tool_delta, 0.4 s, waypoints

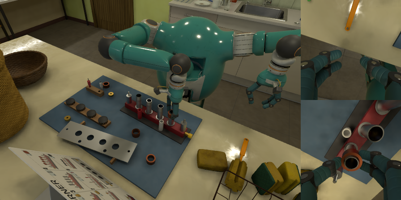R 107 566 547, 0 100 0, -5 -1 100, 27, tips 0 -23 145, 12 22 146, -12 22 146. L 438 493 541, 0 100 0, -96 0 28, 32, tips 0 25 145, 12 -24 147, -12 -24 147. Base. Camera 683, 2 67 74, 100 -2 0

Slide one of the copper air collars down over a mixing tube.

R500500540500500500485t500511496i500490497m500492497 L500500500500500500501t500500500i500500500m500500500 B500500500
